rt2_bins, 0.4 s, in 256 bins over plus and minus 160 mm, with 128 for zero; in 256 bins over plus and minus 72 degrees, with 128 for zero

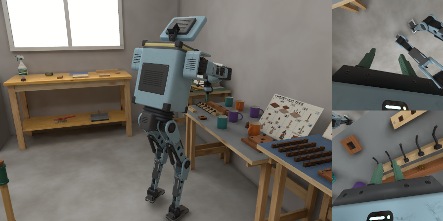R 527 -28 130, -1 0 -100, 71 71 0, 27. L 256 170 147, 0 0 -100, -86 -51 0, 66. Base. Camera -1376 -1162 706, 73 62 -29, 65 -76 0

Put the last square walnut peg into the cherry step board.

0 128 128 128 128 128 128 192 128 128 128 128 128 128 102 151 176 142
